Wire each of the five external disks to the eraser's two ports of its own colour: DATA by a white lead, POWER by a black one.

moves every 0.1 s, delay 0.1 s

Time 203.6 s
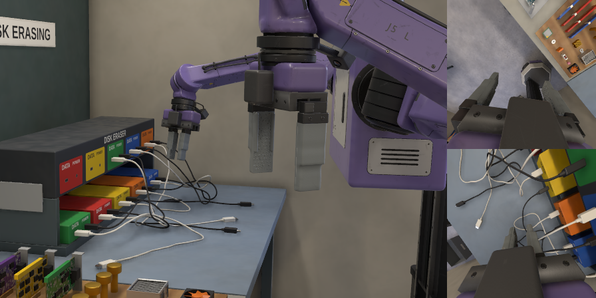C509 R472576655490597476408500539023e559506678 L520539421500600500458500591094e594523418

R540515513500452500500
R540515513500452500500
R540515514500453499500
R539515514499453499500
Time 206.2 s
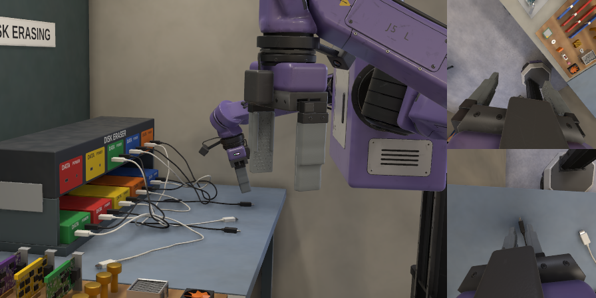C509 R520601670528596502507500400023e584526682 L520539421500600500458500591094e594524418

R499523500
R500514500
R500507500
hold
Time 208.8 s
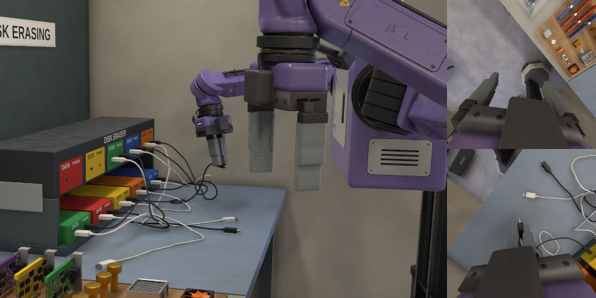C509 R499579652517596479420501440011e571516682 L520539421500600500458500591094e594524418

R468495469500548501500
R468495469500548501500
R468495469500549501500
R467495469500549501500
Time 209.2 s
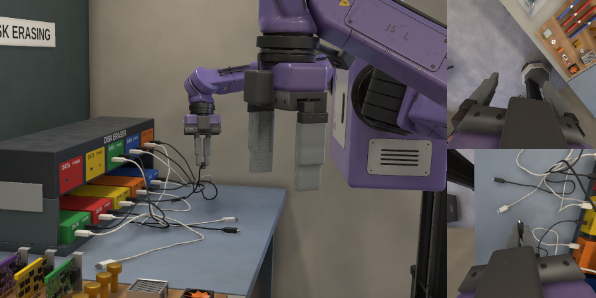C509 R488577641502596473400501495011e566512681 L520539421500600500458500591094e594524418

R464495469500549501500
R462496470500548502500
R460496470500548502500
R459495470500548502500e462475477
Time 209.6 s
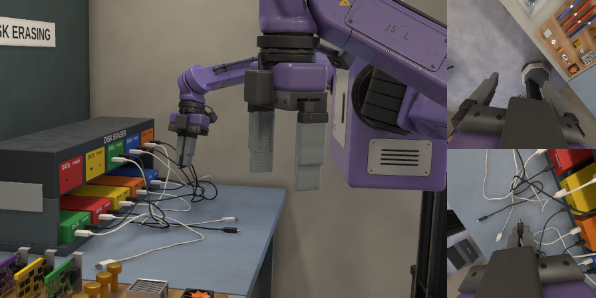C509 R475575630486596477415500553011e557506677 L520539421500600500458500591094e594524418

R458494470500548501500
R457495471499548501500
R457495471500548501500
R458496472500546501500e457476450
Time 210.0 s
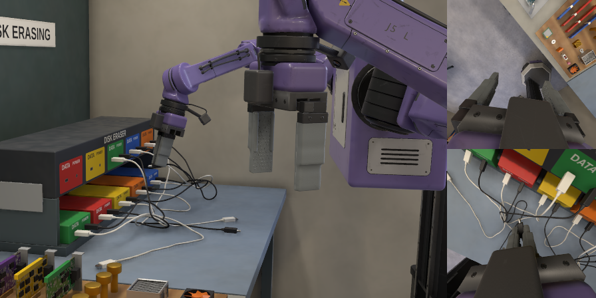C509 R460574620476596489459500591011e542496667 L520539421500600500458500591094e594523418

R460496476500540501500e461484450
R461498482500533501500e467493455
R465499491500521501500e475500466
R471501497500511501500e482506478
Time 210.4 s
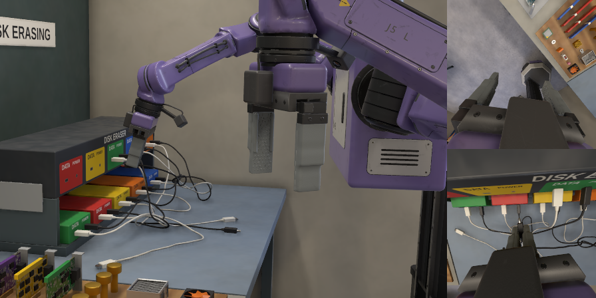C509 R445573612474596503510500600011e527489650 L519540420500600500458500591094e594524418

R481502501
hold
R497500501
hold
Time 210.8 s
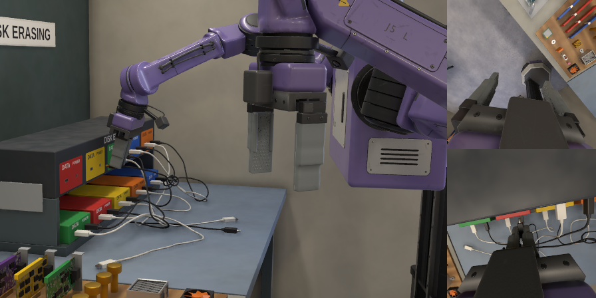C509 R437573611473596505519500598011e522491644 L519539421500600500458500591094e594524418

hold
hold
hold
R499500500
R496499500
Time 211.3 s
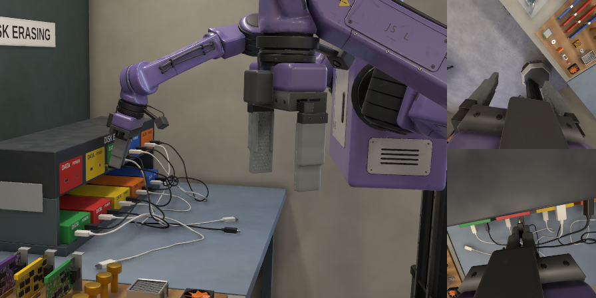C509 R437573611473596505519500598011e522491644 L520539421500600500458500591094e594524418

R494499500
R493499501
R494500501
R493500501
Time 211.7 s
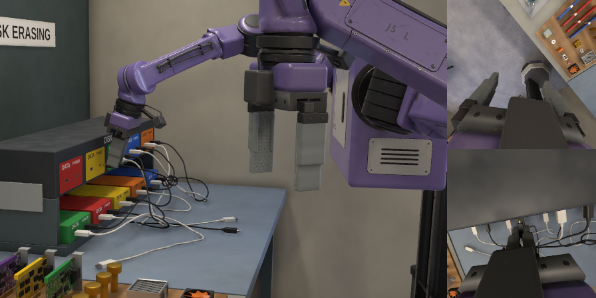C509 R435573611473596505519500598011e521492643 L520539421500600500458500591094e594523418

R494500501
R493499501
R493499501500500501500
R492499502
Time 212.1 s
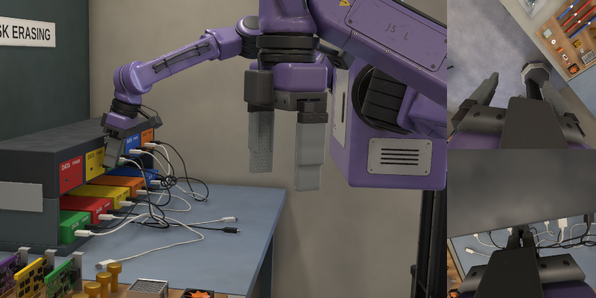C509 R433573612474596505519500598011e520493642 L520539421500600500458500591094e594524418

R490499502
R489499502
R487500502
R485500502 L498501500
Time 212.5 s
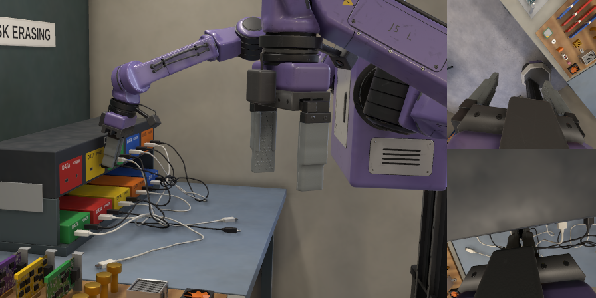C509 R433573612474597505519500598011e519494641 L520539421500600500458500591094e594523418

R483500503
R483500503
R482499503
R480499504 L494501501
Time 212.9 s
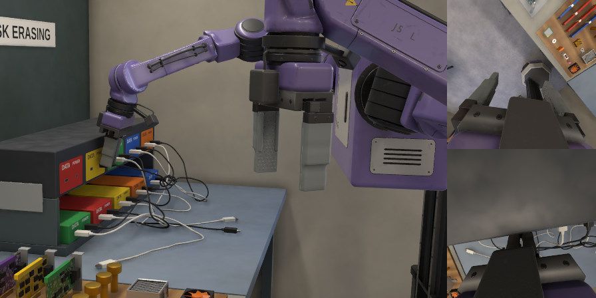C509 R431573612475597505519500598011e518495640 L521539420500600500458500591094e594524418

R477500504
R494505501500500500500
L492502500
L493502500
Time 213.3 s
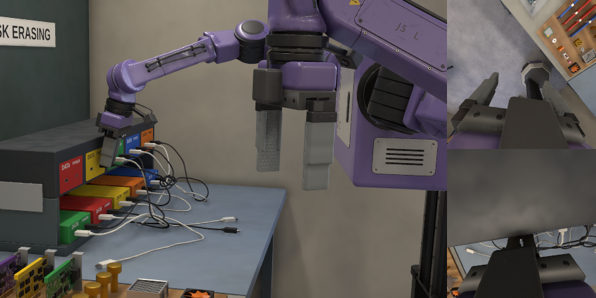C509 R431573612477597505519500598011e517496639 L522539420499600500458500591094e594524418

hold
hold
hold
R495505500500500500512
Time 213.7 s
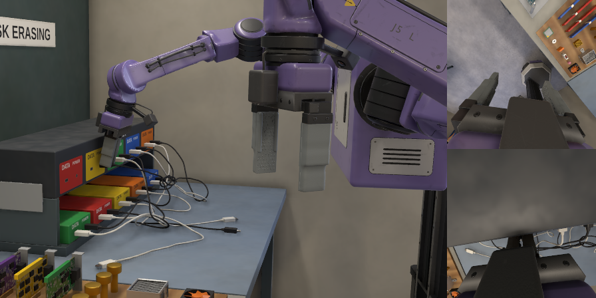C509 R431573612476597505518499598011e517495639 L521539420500600500458500591094e594524418

R497505500 L496500501
hold
L498500501
hold
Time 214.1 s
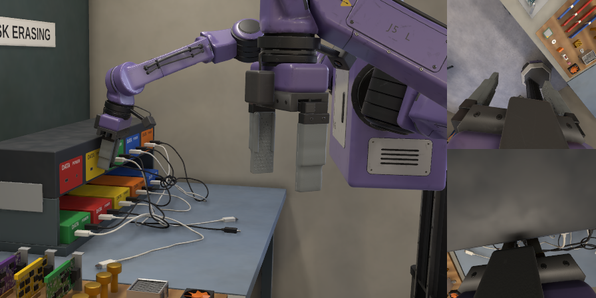C509 R430574612477597505518499598023e517495639 L519540421500600500458500591094e594524418

L501500500
hold
hold
hold
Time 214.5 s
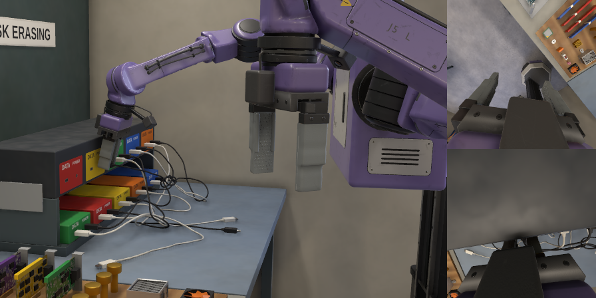C509 R431574612476597505518499598023e517495639 L520540421500600500458500591094e594524418

hold
hold
R502492500
R505485499500499500500
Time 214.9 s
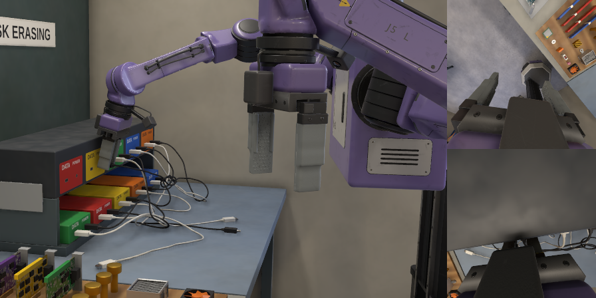C509 R430574612476597505519499598023e517495640 L520540421500600500458500591094e594524418

R515478497500492500500 L501500500
R526478497500483500500e519487525
R538489497499471500500e525494537
R546502497499462500500e528504544
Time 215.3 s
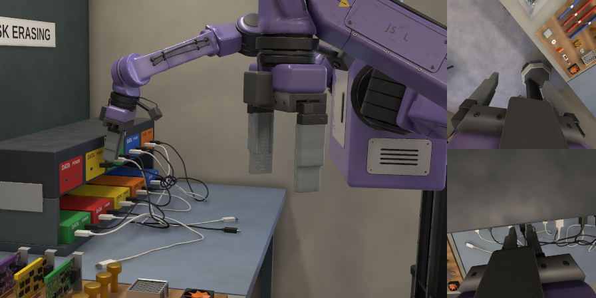C509 R435568611476597503510499600023e521490643 L520540420500600500458500591094e594524418

R550513497499455500500e529512544
R549516496500453500500e528518541
R546517497500452500500
R544517497500452500500
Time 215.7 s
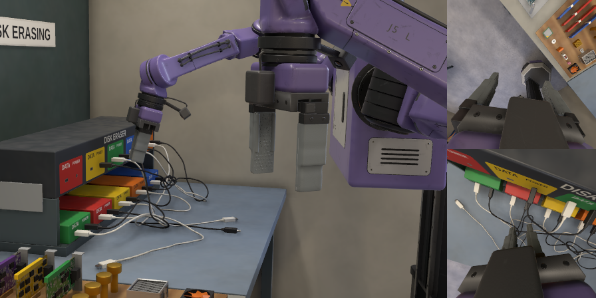C509 R451570610477597490461500592023e532493658 L520540421500600500458500591094e594524418

R540517498499451500500
R538517498499452500500
R536517499499452500500e512521515
R535517499500452500500e510520512
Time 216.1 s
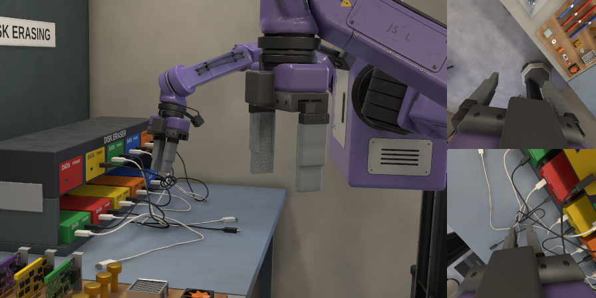C509 R466576608486597478416499554023e540500668 L520540421500600500458500591094e594524418

R535517499500452499500e507518509
R535516498500452499500
R535516498499452499500
R536516498499452500500
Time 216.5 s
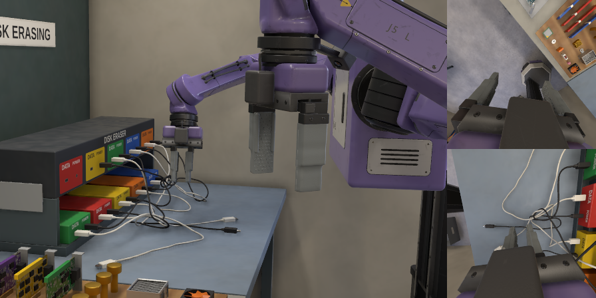C509 R479582608501597474400500497023e543507671 L520540421500600500458500591094e594524418

R537516499499453500500
R538516499499453500500
R539516498500453499500e499508501
R538516498500454499500e497509499
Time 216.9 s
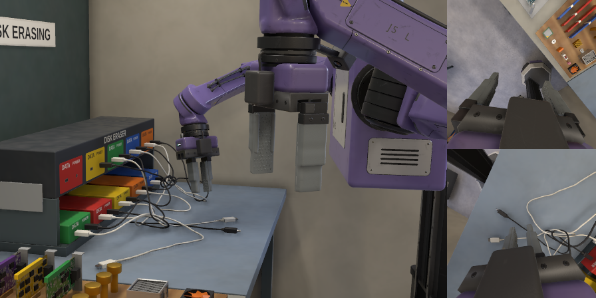C509 R492588607515596478419499442023e544510672 L520540421500600500458500591094e594524418

R535514498500458499500e497508499
R530514499500464499500e496507498
R522513499500474500500
R514514499500484500500
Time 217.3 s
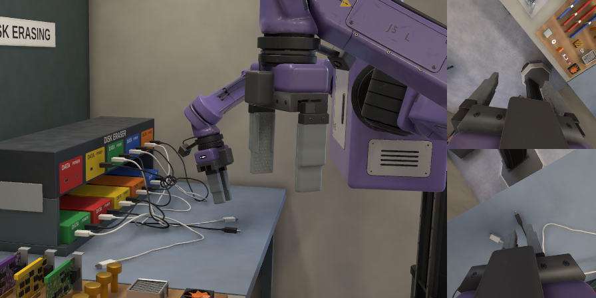C509 R505593606525596489460500409023e543513672 L520540421500600500458500591094e594524418

R507511500500492500500
R503507500
hold
hold
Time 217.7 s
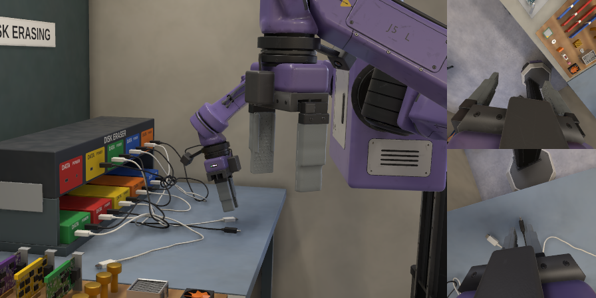C509 R508597605527596493474500403023e542514671 L520540421500600500458500591094e594524418

hold
R499505500
R498512501500501500500
R497522502
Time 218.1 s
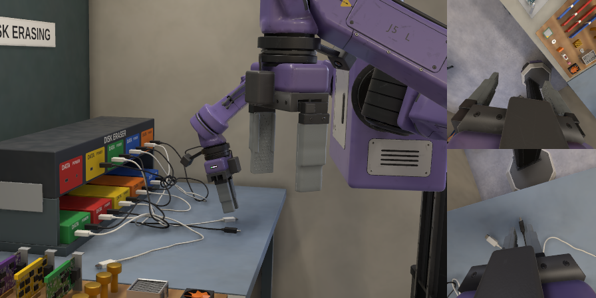C509 R508598605527596493474500404023e541514671 L520540421500600500458500591094e594524418

R497528502
R498527501
R499522501
R499514500
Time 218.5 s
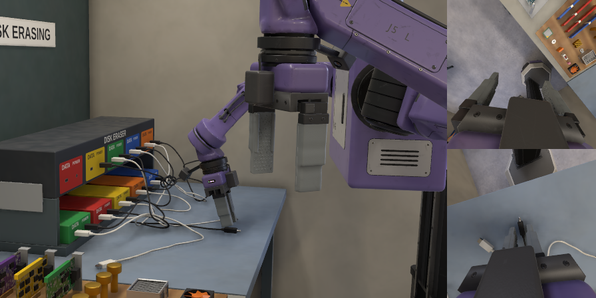C509 R507608606527596492473500404023e539517670 L520540421500600500458500591094e594524418

R500507500
R500502500
R500500500500500500477
hold
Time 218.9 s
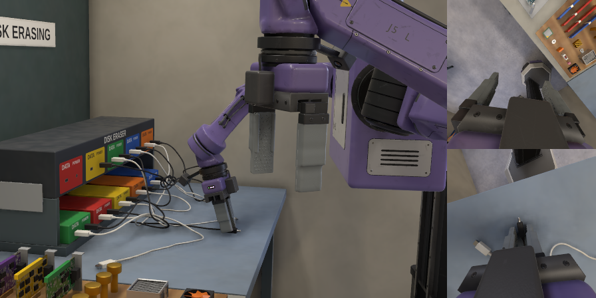C509 R507610606527596492473500404023e538519669 L520540421500600500458500591094e594524418

R500500500
hold
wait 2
R500493500
R500484500e506496505
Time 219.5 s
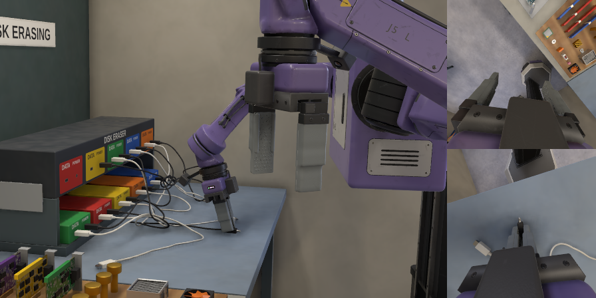C509 R507610606527596492473500404011e538519669 L520540421500600500458500591094e594524418

R500468500e510490507
R501456500e513485509
R500447500
R499444499500503500500
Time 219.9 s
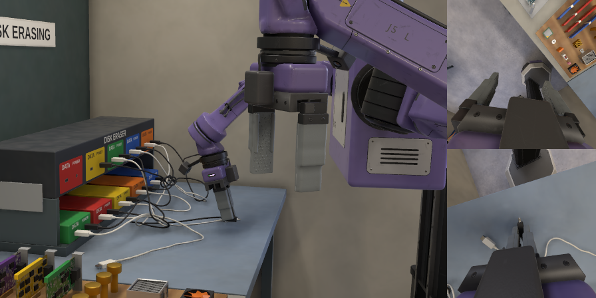C509 R507601606526596492473500404011e541516671 L520540421500600500458500591094e594524418

R490451495500513500500
R480462491500526499500
R471477487500537499500
R466487485500543499500e493492494
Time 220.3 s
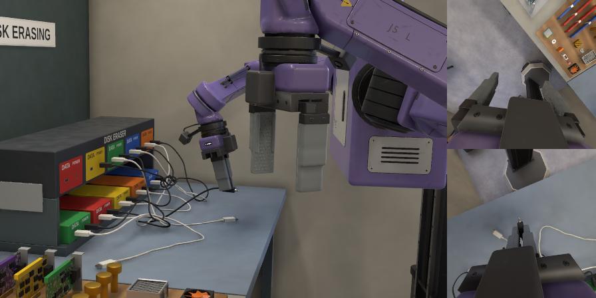C509 R504583605525596489460500409011e544508672 L520540421500600500458500591094e594524418

R464493484500546500500e492497494
R463494484500547501500e492497494
R464494483500547501500e491492492
R464495483499547501500e490490490
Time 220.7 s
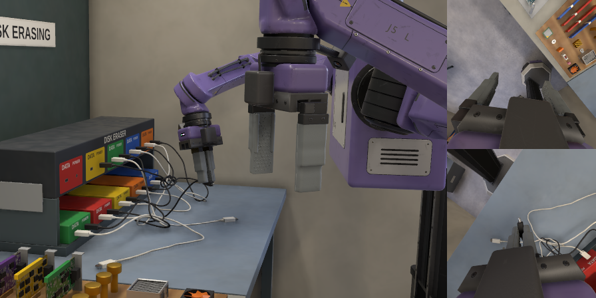C509 R492579599516596477418500443011e540506670 L520540421500600500458500591094e594524418

R463495483499547501500e489487488
R463495484499547501500e487487486
R463495484500547500500e485485483
R463495484500548500500e484483480
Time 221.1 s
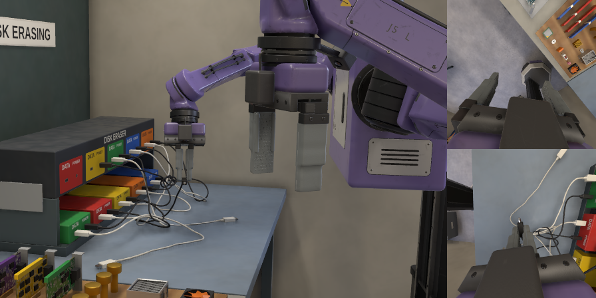C509 R478577594500596472400500498011e536502665 L520540421500600500458500591094e594524418

R464495483500548500500e482481475
R464494483500547501500e482479471
R464494483500547501500e481477465
R464494484500547501500e481476460
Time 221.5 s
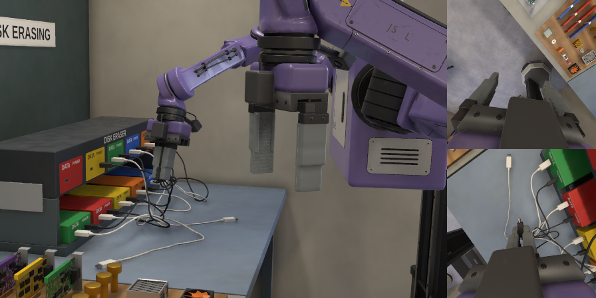C509 R465576588485596477416500555011e529495657 L520540421500600500458500591094e594524418

R463494484500547501500e480477454
R463494484500547501500e481480449
R464495483500547501500e482484445
R464495484500546501500e483491444
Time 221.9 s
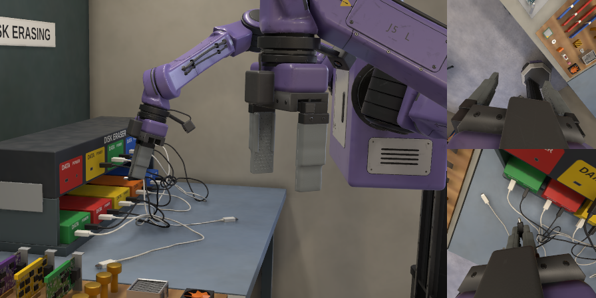C509 R452574583474596489460500592011e522487642 L520540421500600500458500591094e594524418

R465496486500540500500
R465497491500532500500
R468500496500520500500
R473501500500510501500
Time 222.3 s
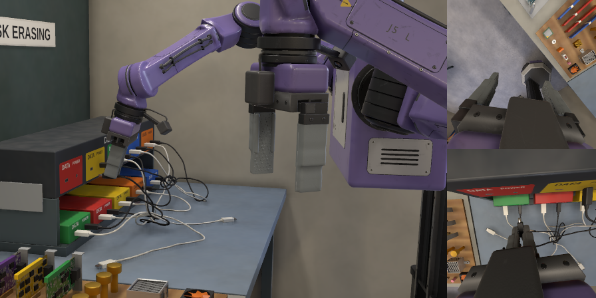C509 R439572578472596503510500599011e515486623 L520540420500600500458500591094e594524418

R483502502
R491501502
hold
hold
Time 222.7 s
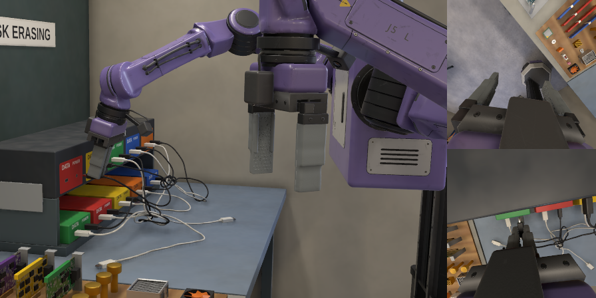C509 R431573578472596506519500598011e513490618 L520540421500600500458500591094e594524418

hold
hold
R499500500
R497500500499501499500
R495500499
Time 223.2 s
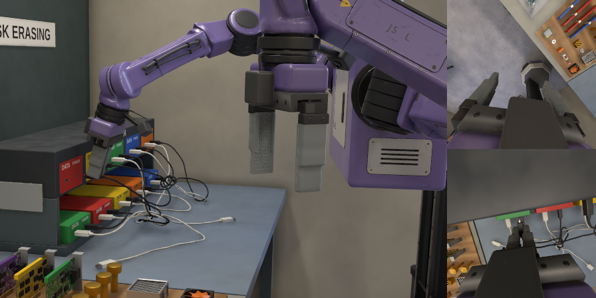C509 R431573578472596506519500598011e513491618 L520540421500600500458500591094e594524418

R493500500
R493500500
R493500501
R493500501
